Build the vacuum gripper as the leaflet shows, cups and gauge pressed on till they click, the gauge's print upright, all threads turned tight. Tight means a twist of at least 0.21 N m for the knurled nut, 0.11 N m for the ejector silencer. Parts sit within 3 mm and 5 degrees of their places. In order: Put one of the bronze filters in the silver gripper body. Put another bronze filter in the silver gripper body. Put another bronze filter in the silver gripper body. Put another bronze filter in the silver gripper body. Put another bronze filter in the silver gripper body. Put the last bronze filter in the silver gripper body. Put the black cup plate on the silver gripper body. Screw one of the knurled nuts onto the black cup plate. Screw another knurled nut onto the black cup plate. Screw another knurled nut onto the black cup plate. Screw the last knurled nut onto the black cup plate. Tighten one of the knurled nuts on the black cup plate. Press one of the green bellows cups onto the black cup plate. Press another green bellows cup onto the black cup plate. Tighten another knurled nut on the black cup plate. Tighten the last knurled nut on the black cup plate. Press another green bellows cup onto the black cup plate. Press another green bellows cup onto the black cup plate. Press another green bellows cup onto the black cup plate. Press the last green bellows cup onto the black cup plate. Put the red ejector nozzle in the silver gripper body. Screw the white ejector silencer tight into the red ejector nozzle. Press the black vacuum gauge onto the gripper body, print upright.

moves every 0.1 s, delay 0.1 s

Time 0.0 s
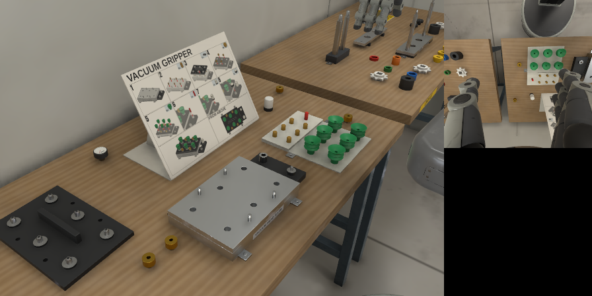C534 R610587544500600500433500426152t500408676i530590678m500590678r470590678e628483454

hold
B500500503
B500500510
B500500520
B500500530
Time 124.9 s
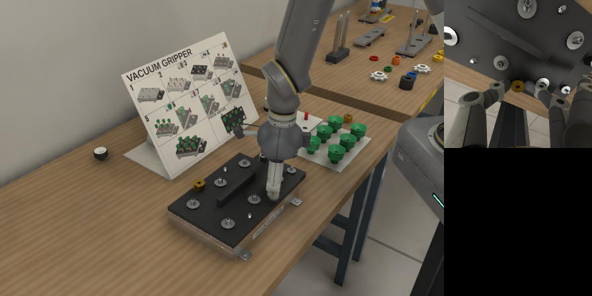C534 R529656443500600500522500598026t500473676i530623659m500523678r470625657e551495411

Rm500501500
Ri500502498m500496500
hold
hold
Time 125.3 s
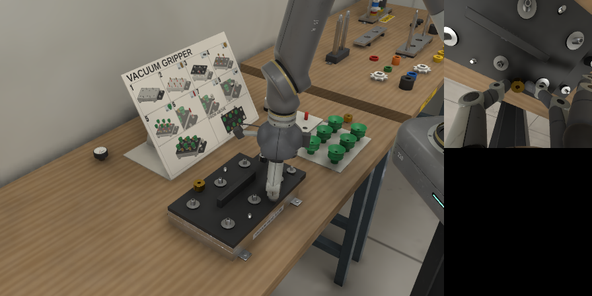C534 R529656443500600500522500598026t500473676i530622659m500523678r470625657e551495411

Rt500514496i500501499m500481493r500497503
Rt500528488i500498502m500462479r500494505
Rt500538480i500494505m500448465r500493506
R500499500500504500500t500536481i500492506m500449466r500492506
R500499500500512500500t500536481i500491506m500448466r500492506
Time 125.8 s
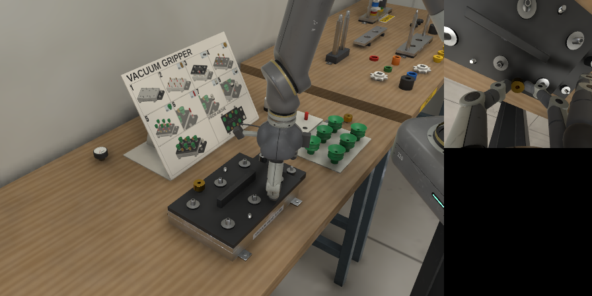C534 R529656443500600500522500598020t500476675i530619662m500520677r470620661e551496411

R500499500500514500500i500494504r500492506
R499499501500511500500i500498501r500492505
R499499501500507500500r500492505
R499499501500506500500i500503498r500492505
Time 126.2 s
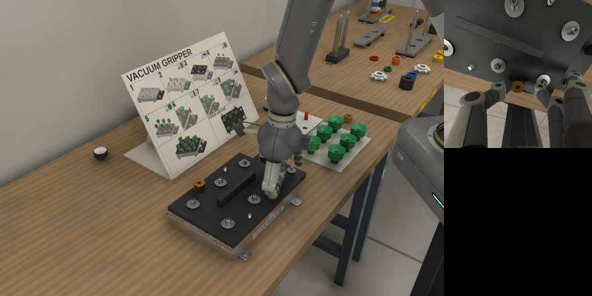C534 R529656443500600500538500593020t500477675i530605672m500520677r470611668e550496409

R498499501500507501500r500492505
R498499502500507501500r500492505
R498499502500509500500r500493504
R498499502500514500500
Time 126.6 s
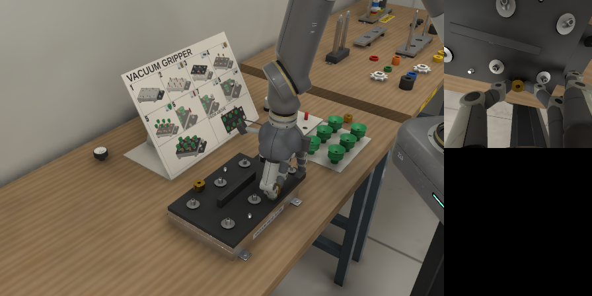C534 R529656442500600500546500589019t500477675i530604673m500519677r470601673e549496408

R498499502500514501500
R498499502500511501500
R498499502500508500500
R497499502500507500500
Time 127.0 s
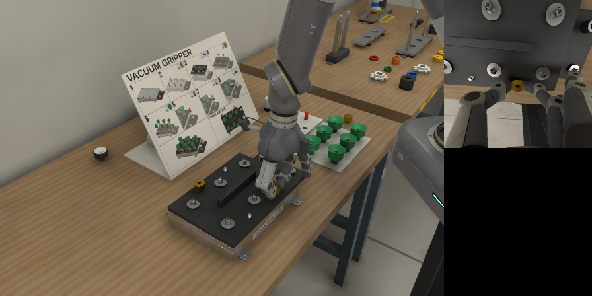C534 R530656442500600500561500579018t500477675i530604673m500519677r470597676e549497406

R500500500500499500500
hold
hold
hold
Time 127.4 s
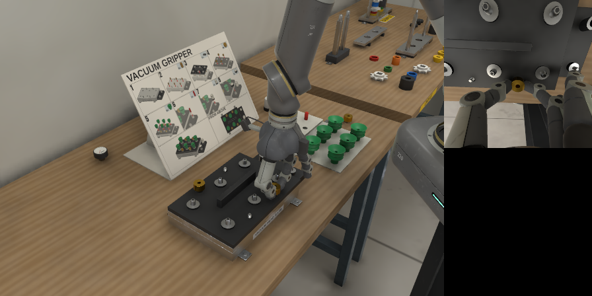C534 R529656442500600500562500578018t500477674i530604673m500519677r470597676e548497406

hold
R500499501499510500500
R499498502499519501500
R499498502500522501500
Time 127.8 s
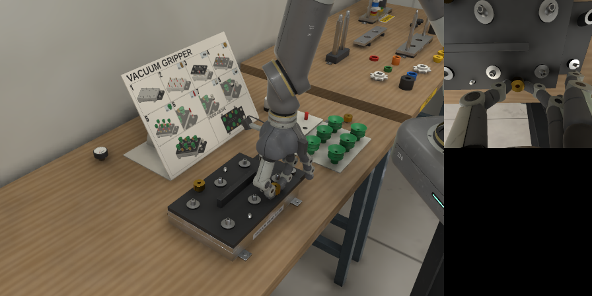C534 R529656442500600500570500571018t500477674i530604673m500519677r470597676e548497405

R500498501500522500500
R500498501500514500500
hold
R500498501
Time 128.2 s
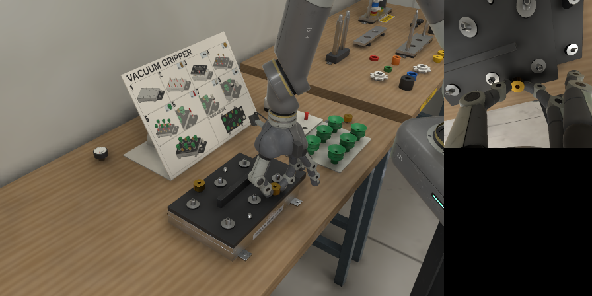C534 R529656442500600500585500553018t500477675i530604673m500519677r470597676e547498402

hold
R500498501500503500500
R500498501500511500500
R500498501500517500500
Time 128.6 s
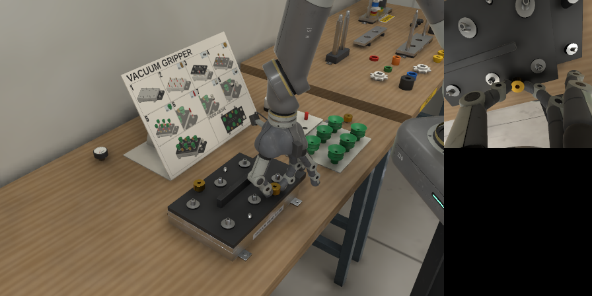C534 R529656442500600500586500551018t500477675i530604673m500519677r470597676e547498402

R500498501500512500500
hold
R501498501500503501500
hold
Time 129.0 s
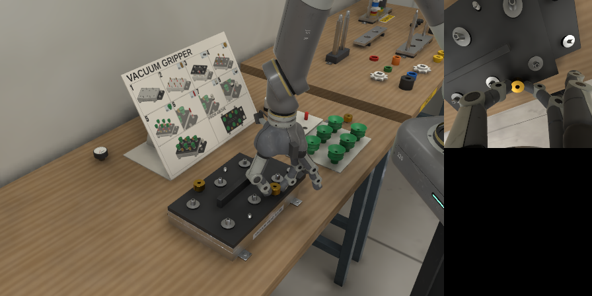C534 R529656442500600500592500540019t500477675i530604673m500519677r470597676e546499400

R501498501500502500500
hold
hold
R500500500500500500500
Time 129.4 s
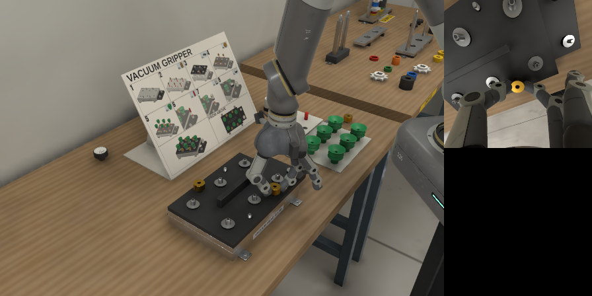C534 R529656442500600500592500539019t500477675i530605673m500519677r470597676e546499400

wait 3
R501499500t500530486m500455473
R501498501t500513495i500501499m500479491
Rt500499500i500501500m500500501
Rt500498500i500501500m500502500
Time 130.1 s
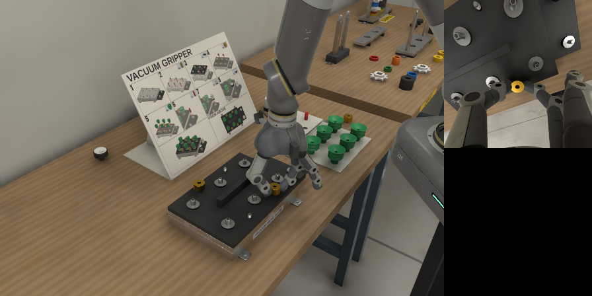C534 R529656442500600500591500541020t500476675i530603673m500519677r470597676e546499400

Rt500498500m500503500
R500498500t500498499m500503499
R501489501t500490500i500508495m500512500r500511494
R504480504499499500500t500487500i500508495r500516490
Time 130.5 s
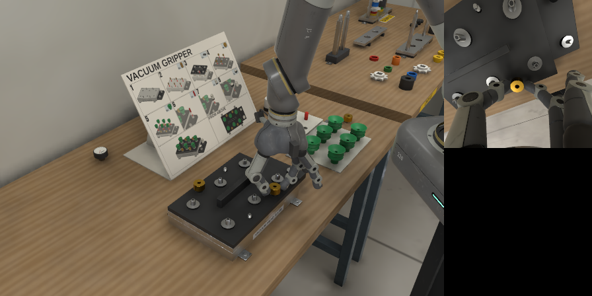C534 R529655443500600500592500540027t500473675i530604673m500523677r470597676e546499399

R511480515500496500500t500489501i500514490m500510501r500516490
R518485528500492500500t500496501i500509493r500515489
R526491541500488500500i500507495r500513490
R531495548500486500500i500507494r500510492
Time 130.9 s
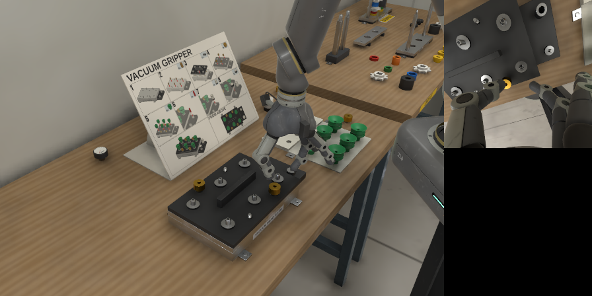C534 R535647452499600500588501548048t500462676i530616664m500534678r470616664e553494402

R533498550500485500500t500501500i500508493r500506495
R533500551500485500500
R534501551500485499500
R534500551501485499500r500501499
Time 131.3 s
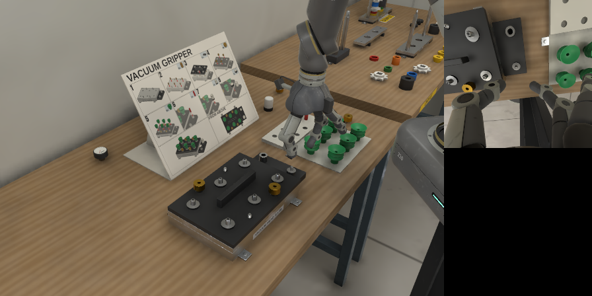C534 R550646474499600499574501567048t500463676i530624658m500534678r470624658e557493420

R533500551501485500500
R534500551500485500500
R534500551500485500500
R534500551501485500500
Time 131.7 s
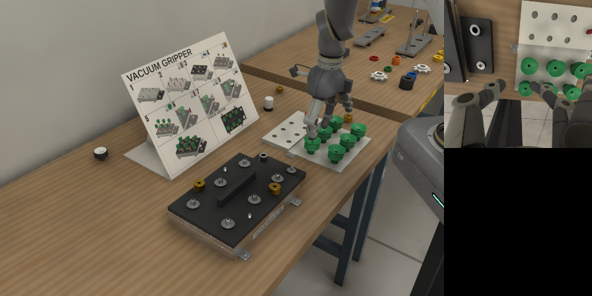C534 R565646497500600499557501582048t500463676i530625657m500534678r470624657e561496438

R534500551501485500500
R534500551501485500500
R533501551501485500500
R533503550501485500500
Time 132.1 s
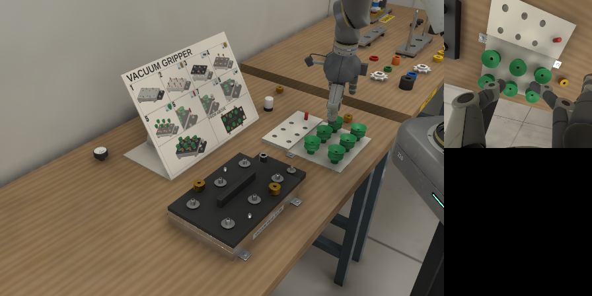C534 R580646520499600499535501593048t500463676i530625657m500534678r470625657e568501455

R533507550501485500500
R531512548501486500500
R527517541501488500500
R521520532501491500500
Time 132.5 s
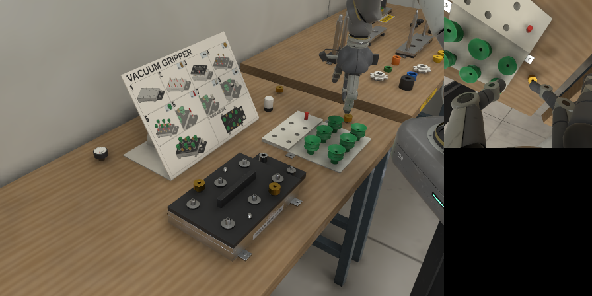C534 R595651541500600499513501599048t500463676i530625657m500534678r470625657e576511471

R514520521501494500500
R508518512501496500500
R502510505
R500503501
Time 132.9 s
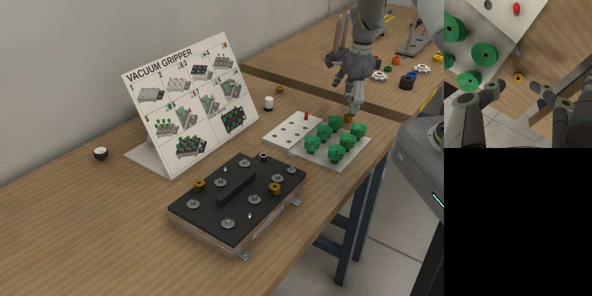C534 R600659550500600499504501600048t500463676i530625657m500534678r470625657e582521481

hold
hold
R500507500501500500500t500504500m500495500
R500514500t500505500
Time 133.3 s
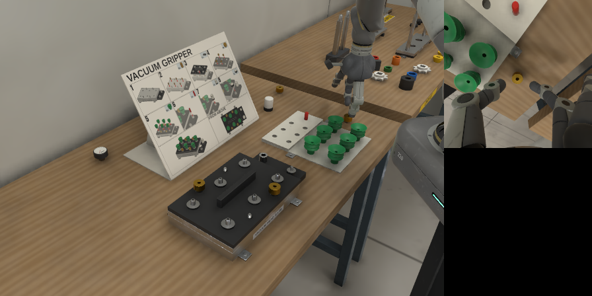C534 R600659550500600500505500600048t500463676i530625657m500534678r470625657e582521482

R500516499t500505500m500495500
R499515500t500505500m500495500
R499513499501500500500t500505500m500495500
R500509500t500505500m500495500
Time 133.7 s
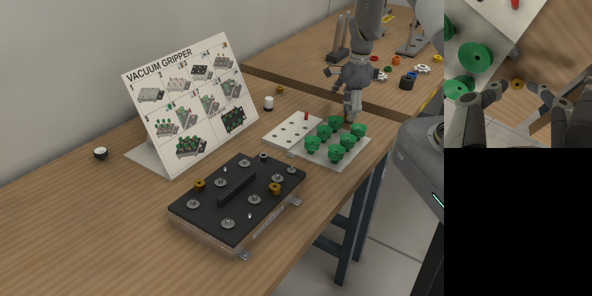C534 R600667550500600500505500600036t500468676i530625657m500528678r470625657e582525484

R501505500t500505500m500495500
Rt500505500m500495500
Rt500505500m500495500
R500499499t500499500m500495500
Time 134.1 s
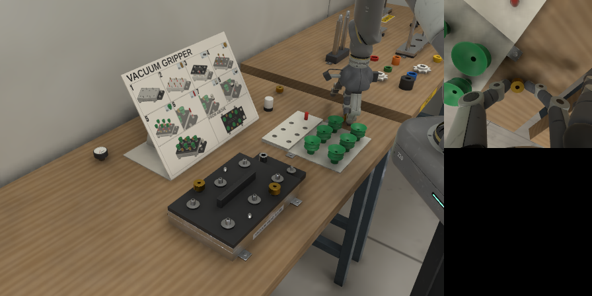C534 R600668550500600501505499600026t500473676i530625657m500523678r470625657e582526485

Rt500503499i500499501m500495498r500499501
Rt500508497i500494505m500486495r500495504
R500498500t500515495i500493506m500480492r500493506
R500487500t500515495i500492506m500480492r500492506
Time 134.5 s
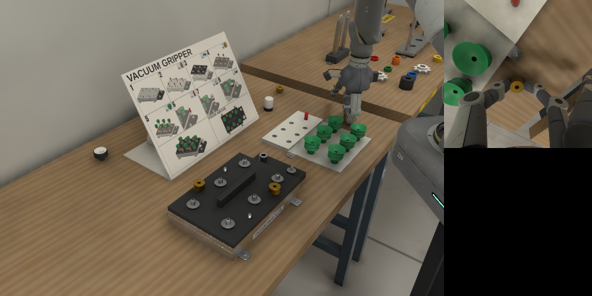C534 R600668549500600501505499600023t500474676i530622659m500520678r470622659e582526485

R498474498500499500500t500515495i500492506m500479491r500492506
R493463491500494500500i500492506r500492506
R487459481500487500500i500492505r500492505
R479463469500479500500i500492505r500492505
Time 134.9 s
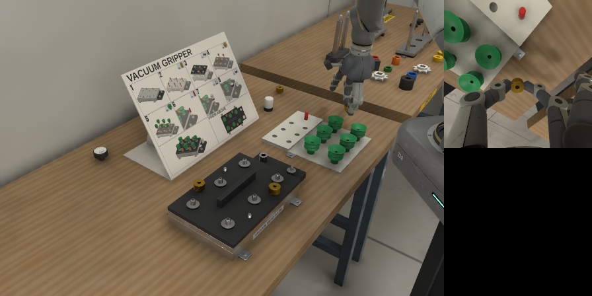C534 R598656547500600501498499600021t500475675i530612667m500520678r470613666e582519480

R471472457499472500500i500492505r500492505
R467483451499468499500i500492505r500492505
R465491450499467499500i500492505r500492504
R465496449499466500500i500493504r500492504
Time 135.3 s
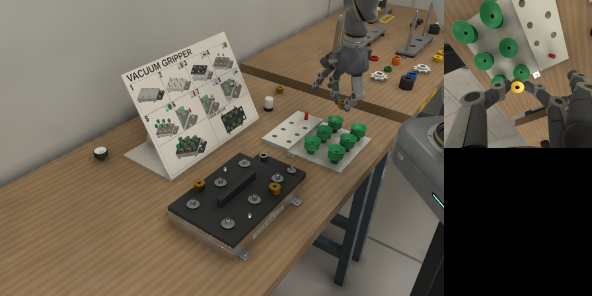C534 R585645528500600501456499590021t500475675i530603673m500520678r470603672e581502465

R466499449499466500500r500493504
R466500449499467500500
R465500450499467500500
R465500450499466500500
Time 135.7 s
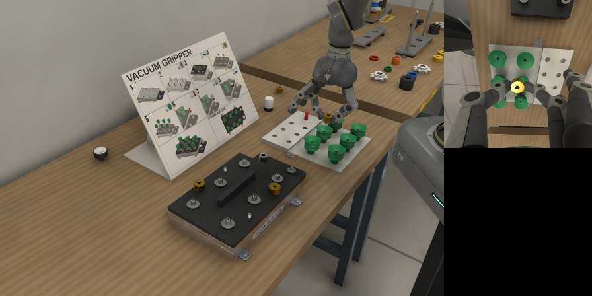C534 R570645505499600501417499556021t500475675i530598676m500520678r470596676e581494453

R466500450499466500500
R466499449499467500500
R466499450499467500500
R466500450500467500500
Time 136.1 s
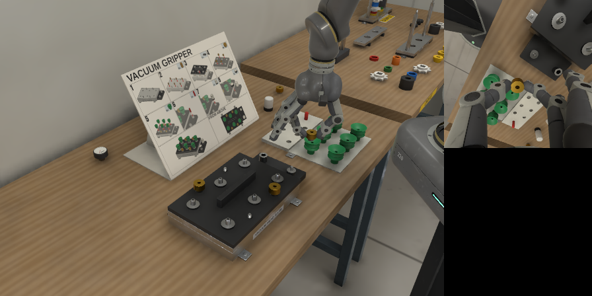C534 R554645483500600500400500506021t500475675i530597676m500520678r470595676e579489443

R466500450500467500500
R466500450499467500500
R466499450499467500500
R466499450500467500500
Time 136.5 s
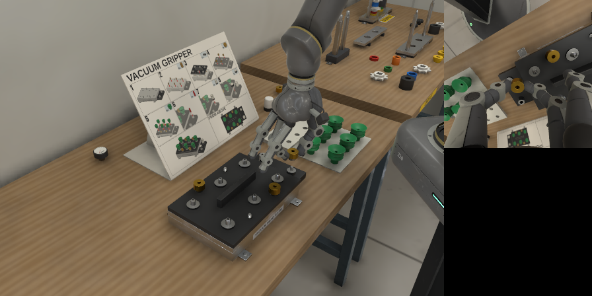C534 R539645461500600500410500456021t500475675i530597676m500520678r470595677e575487434

R465500449500467500500
R466501450499467500500
R467503452499468500500
R470506457499471501500
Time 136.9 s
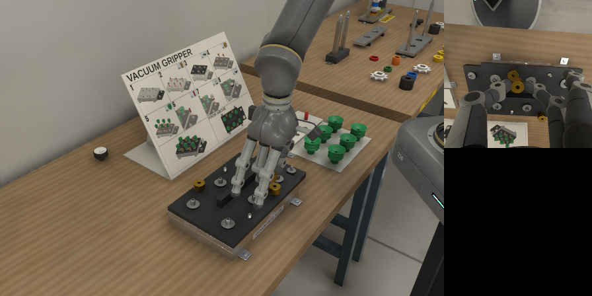C534 R524645438501600501444501417021t500475675i530597676m500520678r470595677e568488426

R474509463499476501500
R482511473499482501500
R488512483499488501500
R495508492500495500500
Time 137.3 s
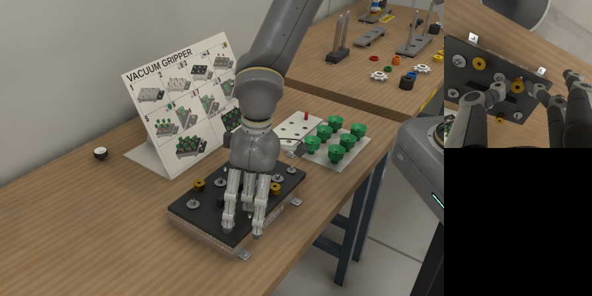C534 R514649424500600500476500403021t500475675i530597676m500520678r470595676e559492423

R499502498500499500500
hold
hold
hold
